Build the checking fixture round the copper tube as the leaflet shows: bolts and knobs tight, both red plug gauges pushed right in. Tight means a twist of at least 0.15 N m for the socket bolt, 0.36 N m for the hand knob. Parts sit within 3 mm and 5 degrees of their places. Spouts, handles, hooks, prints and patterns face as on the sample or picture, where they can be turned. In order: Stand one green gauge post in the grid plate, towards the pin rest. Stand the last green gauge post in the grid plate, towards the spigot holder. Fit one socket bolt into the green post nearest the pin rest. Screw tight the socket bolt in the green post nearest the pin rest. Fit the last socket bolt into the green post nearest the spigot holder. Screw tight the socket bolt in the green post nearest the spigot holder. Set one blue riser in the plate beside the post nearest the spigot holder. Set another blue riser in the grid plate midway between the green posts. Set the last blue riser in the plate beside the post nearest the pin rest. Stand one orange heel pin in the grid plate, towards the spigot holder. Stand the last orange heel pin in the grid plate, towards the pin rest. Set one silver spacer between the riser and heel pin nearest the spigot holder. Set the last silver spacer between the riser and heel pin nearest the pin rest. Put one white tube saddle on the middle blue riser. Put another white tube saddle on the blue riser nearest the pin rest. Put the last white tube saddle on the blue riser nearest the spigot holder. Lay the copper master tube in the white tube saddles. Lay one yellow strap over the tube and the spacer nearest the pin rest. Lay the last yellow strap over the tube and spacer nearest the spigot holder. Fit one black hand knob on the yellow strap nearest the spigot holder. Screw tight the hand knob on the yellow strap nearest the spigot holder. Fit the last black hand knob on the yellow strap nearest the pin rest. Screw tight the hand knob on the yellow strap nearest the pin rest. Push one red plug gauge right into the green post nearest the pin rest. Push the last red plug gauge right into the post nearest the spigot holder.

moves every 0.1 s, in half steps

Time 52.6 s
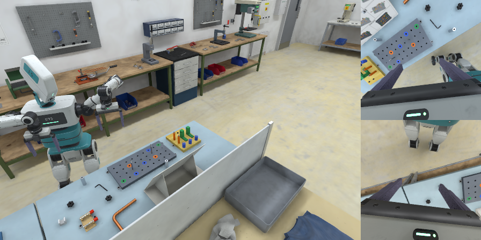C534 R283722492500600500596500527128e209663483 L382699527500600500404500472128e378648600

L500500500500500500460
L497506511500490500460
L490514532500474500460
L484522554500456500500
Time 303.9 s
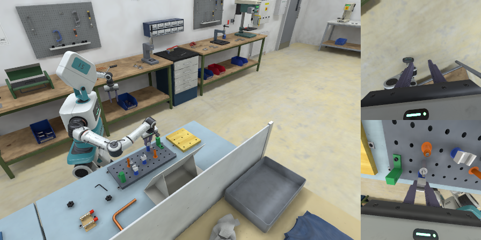C534 R429764560478594525424500435026e395710487 L331743700500600500594500534050e257662690

hold
R498508501
R496516501501502502500
R498518501
R500516500
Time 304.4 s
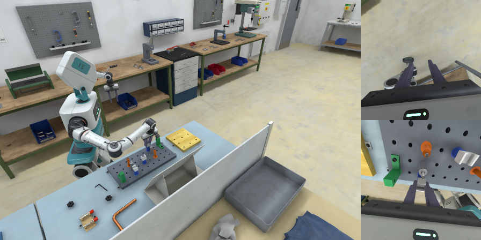C534 R429766561478594526424500435026e394711487 L331743700500600500594500534050e257662690

R500516500
R500518500
R500520500
hold
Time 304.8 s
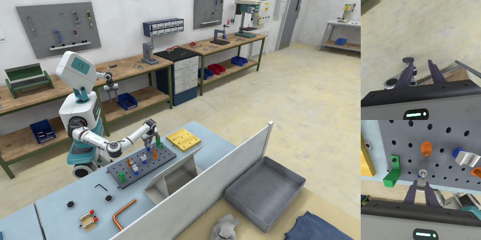C534 R429767561478594527424500435026e394712487 L330743700500600500594500534050e257662690

hold
R500512500
R500504500
R499502498498500499500
hold
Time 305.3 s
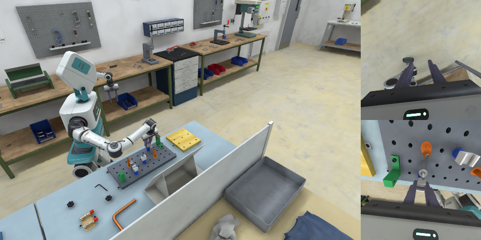C534 R429767561478594526424500435026e394711487 L331743700500600500594500534050e257662690

R501502498
R502502499
R503502503
R501502504
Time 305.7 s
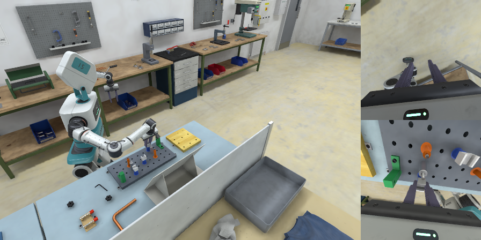C534 R429767560478594526424500435026e394711487 L331743700500600500594500534050e257662690

R497502505
hold
R496502501
R496500499
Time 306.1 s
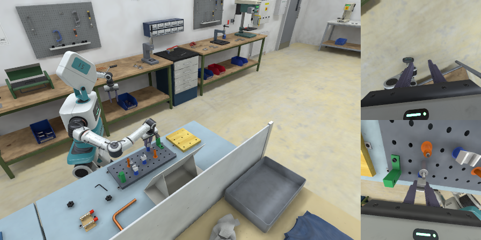C534 R429767561478594525424500435026e394712487 L331743700500600500594500534050e257662690

R497498497
R499498496
R501500496
R503500497
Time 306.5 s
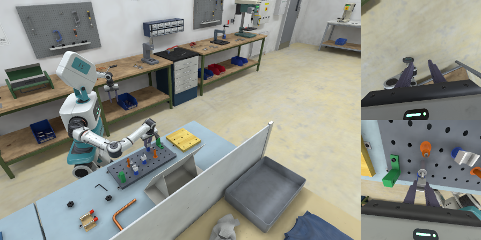C534 R428767560478594526424500435026e394711487 L331743700500600500594500534050e257662690

R504502499
R504502501
R502502501
R501504502
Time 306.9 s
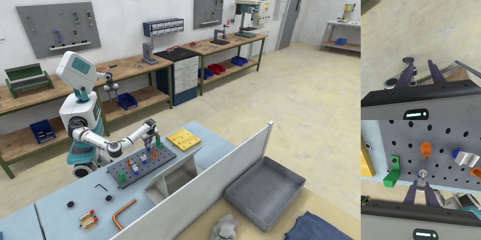C534 R429767560478594526424500435026e394711487 L331743700500600500594500534050e257662690

R499510502
R498518501
R499516498
hold
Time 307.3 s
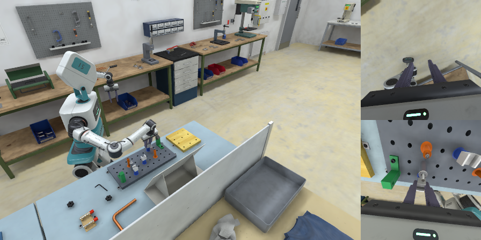C534 R429769561478594526424500435026e394712487 L331743700500600500594500534050e257662690

hold
R500502500500500500514
hold
hold
hold
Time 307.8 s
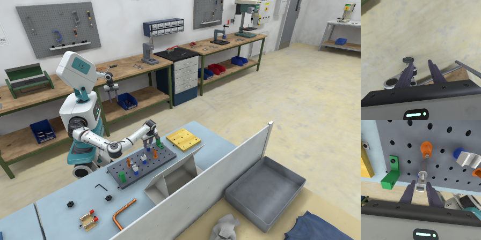C534 R429769561478594526424500435040e394712487 L331743700500600500594500534050e257662690

hold
hold
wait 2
R502476499
R501448496
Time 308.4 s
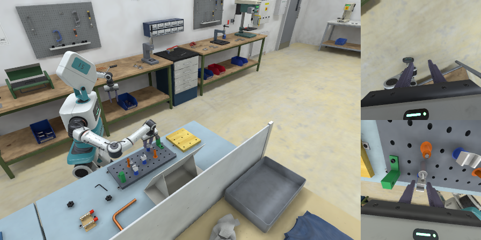C534 R429767561478594526424500435040e394712487 L331743700500600500594500534050e257662690

R495426476498500499500
R491418448496498499503
R486438417495498497500
R484468392494498495500
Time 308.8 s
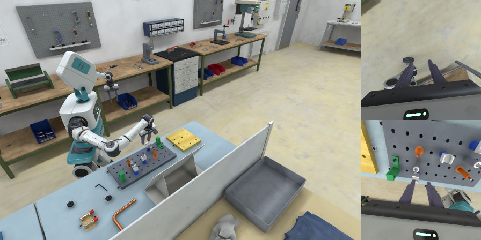C534 R427752550480595523424500435043e392705480 L331743700500600500594500534050e257662690

R480492381495498497500
R480508379495498497500
R480518381494498495500
R480522381493498496500
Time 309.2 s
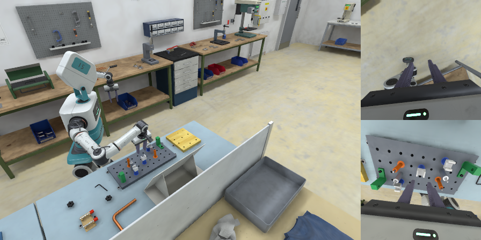C534 R423752523483597520425500434043e378703462 L331743700500600500594500534050e257662690

R481524383493500496500
R481524383494498495500
R481524383494498495500
R480526381493498496500
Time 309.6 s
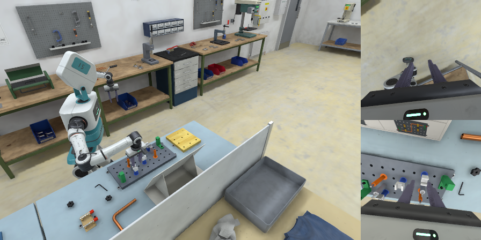C534 R419758497486598515426500433043e363701451 L331743700500600500594500534050e257662690

R482526380493498496500
R483524382493498496500
R481524383494500493500
R480526381494500493500
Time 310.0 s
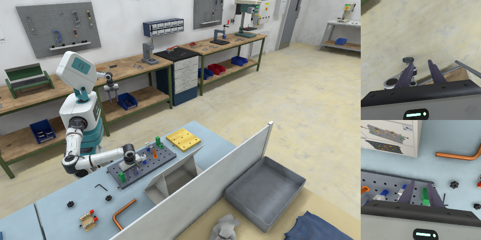C534 R415762474489599511426500432043e349698444 L331743700500600500594500534050e257662690

R482524380493498496500
R483524382493498496500
R481526383494498493500
R481524383494498493500
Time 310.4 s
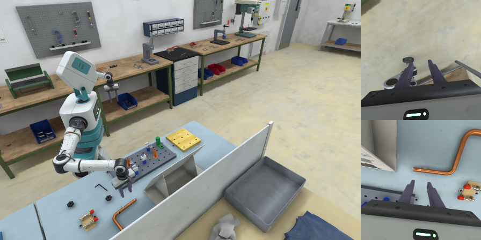C534 R410769445494600507427500431043e340694442 L331743700500600500594500534050e257662690

R481524383492500494500
R481524383493500496500
R482522389494498495500
R486522400494498495500
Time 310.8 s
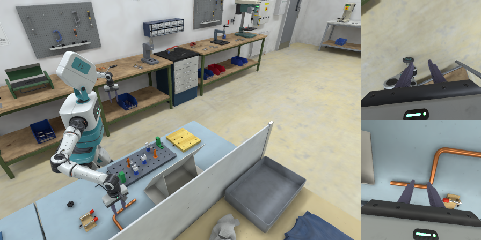C534 R406774419498600503428500431043e338693442 L331743700500600500594500534050e257662690

R490516428494498495500
R494508456
R498504480498500499500
hold
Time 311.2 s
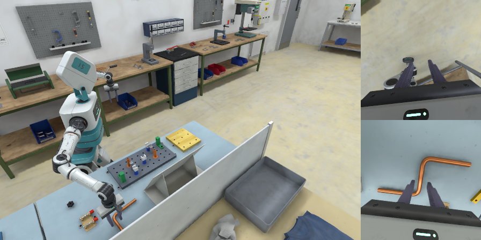C534 R404776408500600501428500430043e339694442 L331743700500600500594500534050e257662690

hold
hold
hold
R504520499
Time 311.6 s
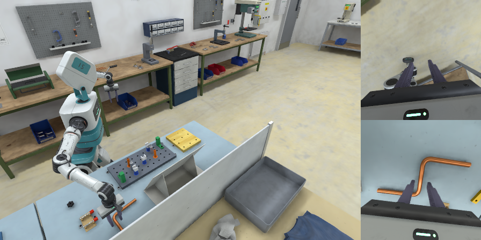C534 R405776408500600500428500430043e339694442 L331743700500600500594500534050e257662690

R506538498
R504542501
R502534499499500498460
R500520500499500498460
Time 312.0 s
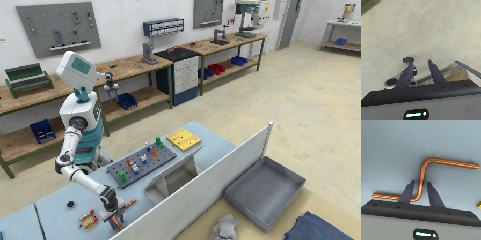C534 R406784408500600500428500430043e342696442 L331743700500600500594500534050e257662690

R500506500500500500460
hold
R500498500500500500461
R500500500
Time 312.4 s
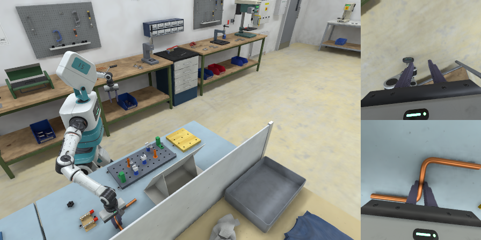C534 R405785408500600500428500430018e342696442 L331743700500600500594500534050e257662690

hold
hold
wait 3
R501472502
R501444510
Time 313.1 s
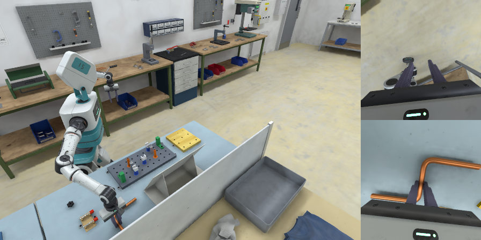C534 R406783408500600500428500430018e342696442 L331743700500600500594500534050e257662690

R503420532
R506412559500502500500e467484495 Le500498500
R511420580
R513436596
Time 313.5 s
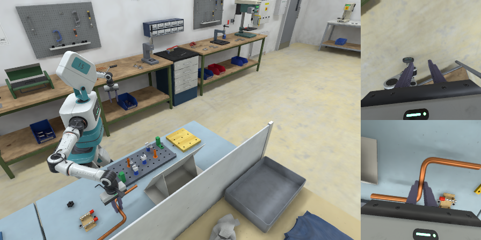C534 R407766420501600499427500431018e335692441 L331743700500600500594500534050e257662690

R512452607
R514462613502502501500
R514470615
R517478618502502501500
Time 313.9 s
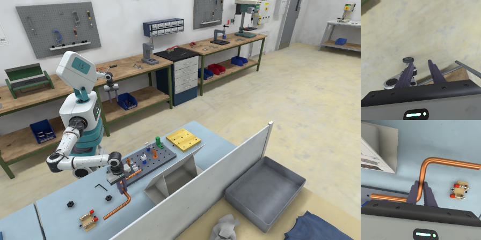C534 R410757443500600499427500432018e335691441 L331743700500600500594500534050e257662690

R518484620
R515486618502502499500
R515488618
R515490618
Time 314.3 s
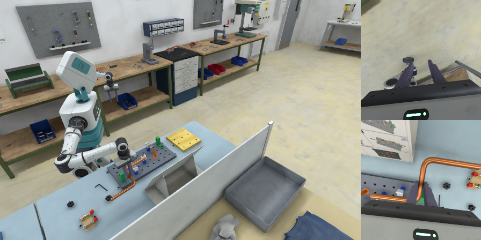C534 R414754473500600499426500433018e343695443 L331743700500600500594500534050e257662690

R515490618500502500500
R515490616
R515488616502502499500e579520536
R515488616e581514543
